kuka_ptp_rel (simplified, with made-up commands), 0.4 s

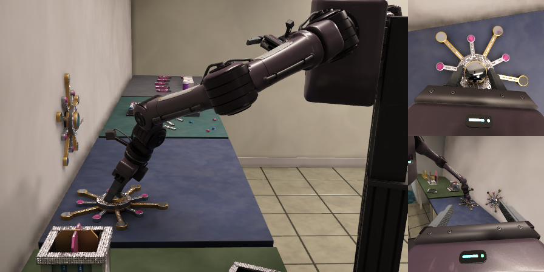R joints 79 129 -95 122 -2 73 -131, 330 -345 398, 40 91 -7, 85 -35 39, 110. L joints 60 51 -84 85 -41 -31 -67, 607 279 42, 50 4 -87, 8 -100 0, 58. Torso joints 804. Base. Camera 36 1344 539, 28 -92 -27, -96 -29 3

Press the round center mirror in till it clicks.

R: PTP_REL {A1 0.02, A2 -0.09, A3 0.02, A4 -0.03, A5 -0.02, A6 -0.06, A7 0.04}
L: GRIP(70.9)
